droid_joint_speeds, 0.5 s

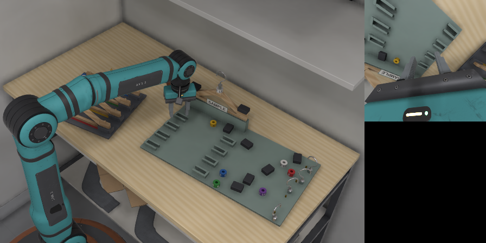R joints 23 -5 106 1 79 -62, 564 -206 151, 0 1 -100, -63 78 1, 47. Camera -612 -798 1376, 65 32 -69, 46 -89 3

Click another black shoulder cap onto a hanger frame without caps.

[0.31, 0.25, -0.27, 0.00, 0.02, 0.06, 0.57]
